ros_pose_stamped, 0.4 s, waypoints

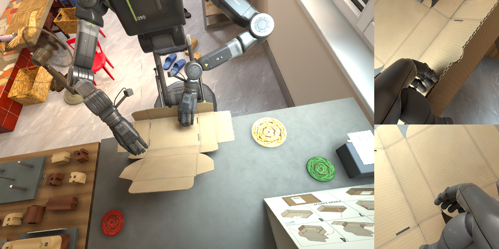R 568 -123 107, -10 -3 -100, 84 53 -10, 74, tips 15 2 124, 21 91 126, 4 91 125, -12 92 122, -28 94 108. L 441 73 13, 8 -4 -100, -88 46 -9, 66, tips 15 -6 125, 21 -87 125, 3 -87 125, -13 -81 122, -28 -83 109. Base. Camera 920 167 802, -48 -11 -87, 10 98 -17
right_pose: {position: {x: 0.5677, y: -0.1230, z: 0.1065}, orientation: {x: -0.485, y: -0.873, z: 0.035, w: 0.036}}
right_gripper: {position: 0.0745}
right_thumb: {thumb_x: 0.0151, thumb_y: 0.0019, thumb_z: 0.1244}
right_index: {index_x: 0.0213, index_y: 0.0911, index_z: 0.1255}
right_middle: {middle_x: 0.0039, middle_y: 0.0915, middle_z: 0.1249}
right_ring: {ring_x: -0.0124, ring_y: 0.0919, ring_z: 0.1217}
right_little: {little_x: -0.0275, little_y: 0.0937, little_z: 0.1076}
left_pose: {position: {x: 0.4413, y: 0.0731, z: 0.0133}, orientation: {x: -0.518, y: 0.854, z: -0.038, w: 0.025}}
left_gripper: {position: 0.0658}
left_thumb: {thumb_x: 0.0148, thumb_y: -0.0065, thumb_z: 0.1249}
left_index: {index_x: 0.0207, index_y: -0.0871, index_z: 0.1254}
left_middle: {middle_x: 0.0034, middle_y: -0.0874, middle_z: 0.1247}
left_ring: {ring_x: -0.0125, ring_y: -0.0815, ring_z: 0.1216}
left_little: {little_x: -0.0277, little_y: -0.0834, little_z: 0.1093}
base: {forward: 0.0000, left: 0.0000, turn_left: 0.000}

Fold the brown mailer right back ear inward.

right_pose: {position: {x: 0.5841, y: -0.1598, z: 0.1115}, orientation: {x: -0.607, y: -0.791, z: 0.048, w: 0.052}}
right_gripper: {position: 0.0743}
right_thumb: {thumb_x: 0.0153, thumb_y: 0.0022, thumb_z: 0.1244}
right_index: {index_x: 0.0213, index_y: 0.0913, index_z: 0.1255}
right_middle: {middle_x: 0.0040, middle_y: 0.0910, middle_z: 0.1249}
right_ring: {ring_x: -0.0125, ring_y: 0.0909, ring_z: 0.1217}
right_little: {little_x: -0.0275, little_y: 0.0939, little_z: 0.1078}
left_pose: {position: {x: 0.4373, y: 0.0735, z: 0.0053}, orientation: {x: -0.519, y: 0.854, z: -0.031, w: 0.019}}
left_gripper: {position: 0.0652}
left_thumb: {thumb_x: 0.0148, thumb_y: -0.0060, thumb_z: 0.1249}
left_index: {index_x: 0.0213, index_y: -0.0847, index_z: 0.1262}
left_middle: {middle_x: 0.0041, middle_y: -0.0860, middle_z: 0.1255}
left_ring: {ring_x: -0.0126, ring_y: -0.0813, ring_z: 0.1216}
left_little: {little_x: -0.0277, little_y: -0.0842, little_z: 0.1092}
base: {forward: 0.0005, left: 0.0003, turn_left: 0.000}
